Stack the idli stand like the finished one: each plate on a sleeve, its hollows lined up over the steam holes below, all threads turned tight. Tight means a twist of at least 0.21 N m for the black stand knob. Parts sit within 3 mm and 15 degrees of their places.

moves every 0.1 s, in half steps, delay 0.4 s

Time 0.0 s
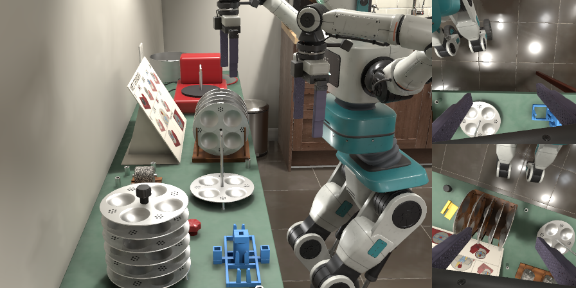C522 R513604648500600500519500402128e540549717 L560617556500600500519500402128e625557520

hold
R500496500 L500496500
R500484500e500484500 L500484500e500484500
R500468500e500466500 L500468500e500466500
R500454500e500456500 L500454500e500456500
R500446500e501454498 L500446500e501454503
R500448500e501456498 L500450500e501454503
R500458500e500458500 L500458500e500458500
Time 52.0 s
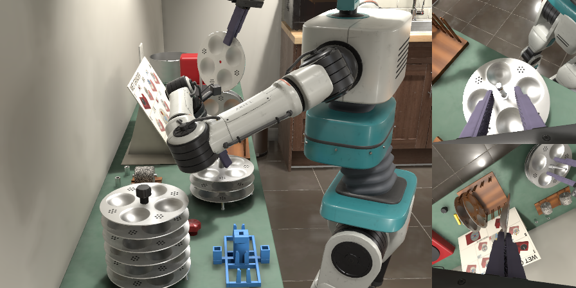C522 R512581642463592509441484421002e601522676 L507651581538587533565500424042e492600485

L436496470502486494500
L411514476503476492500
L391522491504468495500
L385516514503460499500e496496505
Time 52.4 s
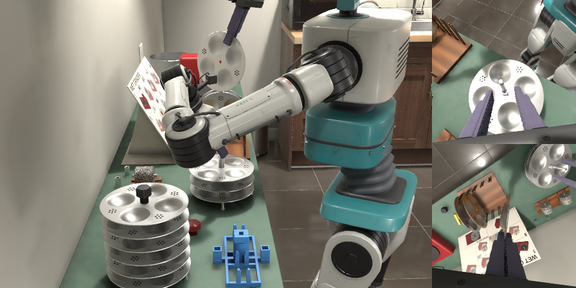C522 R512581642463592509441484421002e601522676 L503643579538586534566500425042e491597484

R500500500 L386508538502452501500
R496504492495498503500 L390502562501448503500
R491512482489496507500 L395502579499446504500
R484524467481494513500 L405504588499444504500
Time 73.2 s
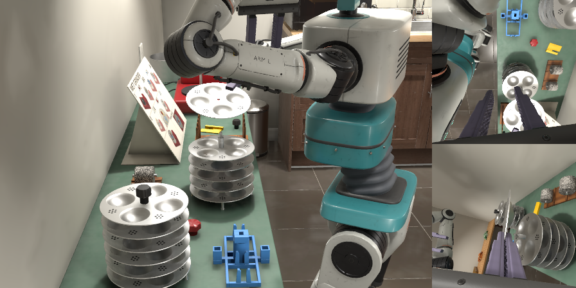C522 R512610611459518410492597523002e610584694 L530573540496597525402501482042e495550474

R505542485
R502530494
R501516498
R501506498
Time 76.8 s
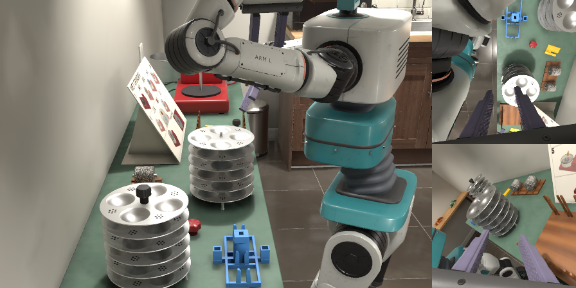C522 R527631651467548419458570558060e623586694 L531572539495597525402500481042e495549473

R488538618554476501500
R489544614553476499500
R489552608553474494500
R490560600551472492500
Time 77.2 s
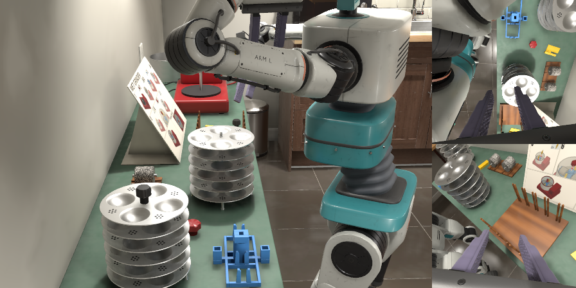C522 R524636677474576440445539574060e615582695 L531572539495597525402500481042e495549473

R488566585550470489500
R490568568544470487500
R491564546536474487500
R494558525525480487500
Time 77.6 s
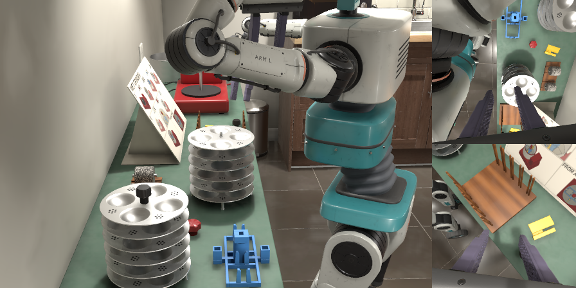C522 R523645702485594469432513572060e604581694 L531572539495597525402500481042e495549473

R497546509515488494500
R497532501
R500516500502500501500
hold
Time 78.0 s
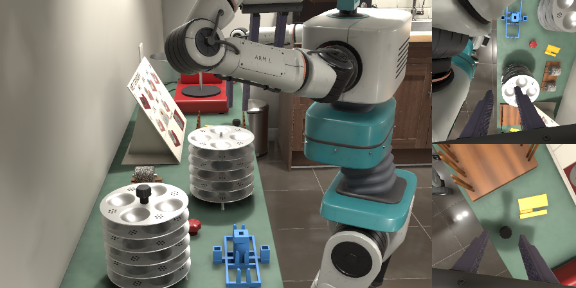C522 R521659715498600496419501559060e593582692 L531572539495597525402500481042e495549473

hold
hold
R499508497
R498520499
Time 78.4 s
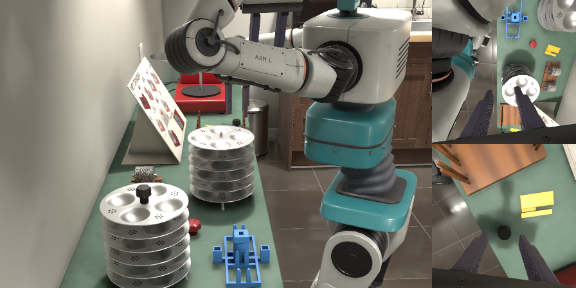C522 R521664716499600500418499557060e591585691 L531572539495597525402500481042e495549473

R498532499
R498536499
R501530498
R500520500500500500460
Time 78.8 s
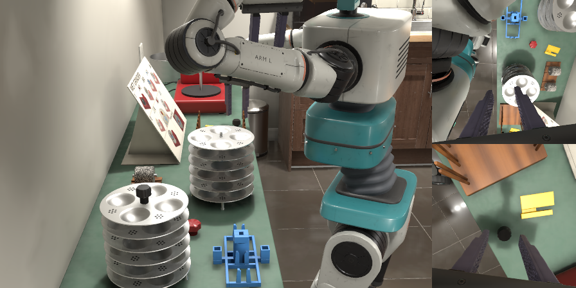C522 R521666716499600500418500557060e591585691 L531572539495597525402500481042e495549473

R500510500500500500460
R500504500500500500460
hold
R500500500500500500460
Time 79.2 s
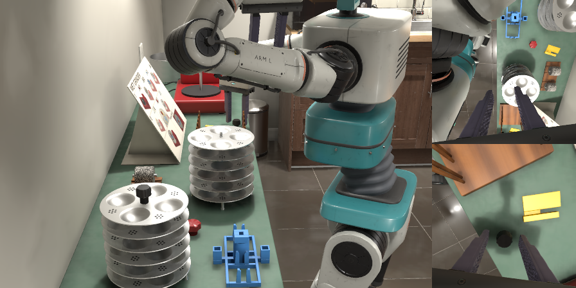C522 R521672716499600500417500556060e590588690 L531572539495597525402500481042e495549473

hold
R500498500
R500486500
R500470500500498500500
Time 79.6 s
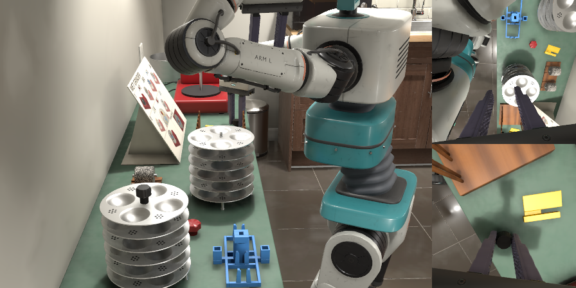C522 R521673716500600500417500557030e589588689 L531572539495597525402500481042e495549473

R499450496498492499500
R497436489498482499500
R491428470497466497500
R486426449495452496500e495464503
R479428425494444498500
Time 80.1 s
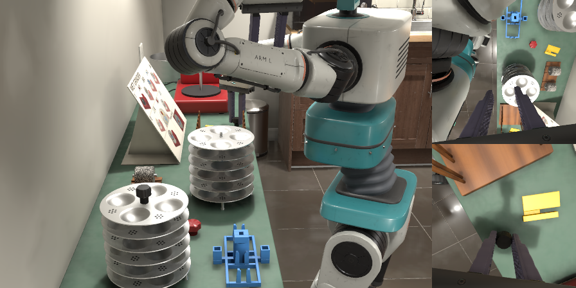C522 R521670716500600500417500556030e590587690 L531572539495597525402500481042e495549473

R476432410492442497500
R474438401492442497500
R474444394492444499500
R477450391494446500500
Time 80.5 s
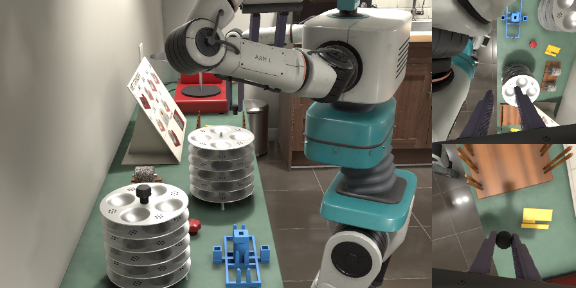C522 R519655710501600498406502535030e590581691 L531572539495597525402500481042e495549473

R478454389494448500500
R478454389493450502500
R481456388493450502500
R483458387495450503500
